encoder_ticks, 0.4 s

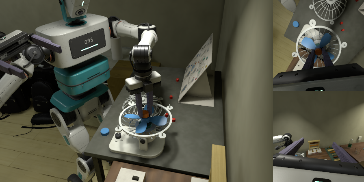R joints 30 61 40 137 -101 88 31, 414 -350 501, 96 22 -15, 20 -97 -14, 128. L joints 96 -6 -85 50 -88 97 -145, 537 -50 186, 0 0 -100, 36 93 0, 31. Torso joints 352. Base. Camera 1047 -591 773, -60 59 -54, 73 68 -6
2394,2738,2504,3608,896,3054,2405,128,3136,1977,1079,2612,1042,3146,400,31,352,0,0,2048

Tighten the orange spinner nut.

2395,2738,2504,3609,897,3054,2406,128,3136,1979,1080,2615,1042,3147,266,0,352,0,0,2048
